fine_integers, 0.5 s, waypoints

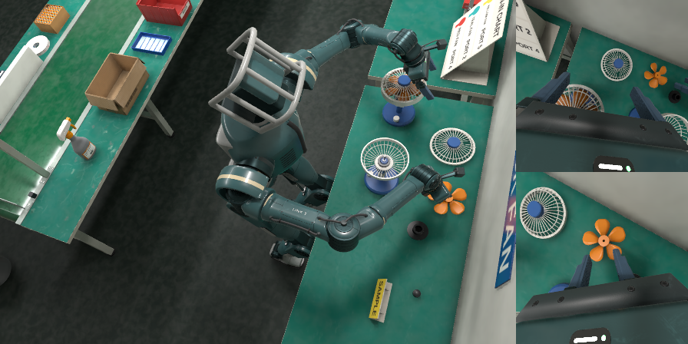R 600 41 129, 34 30 -89, 66 -75 0, 39. L 489 348 275, 50 6 -86, 11 -99 0, 110. Base. Camera 466 -595 1463, -32 36 -88, 92 34 -20
60030,4063,12886,-27199,-10216,-6497,3941,48932,34843,27545,-29985,-1693,-8087,11000,0,0,0

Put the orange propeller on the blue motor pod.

63018,5800,5030,-25172,-12554,-6958,3941,48941,34852,27530,-29983,-1695,-8089,11000,-1,-1,0
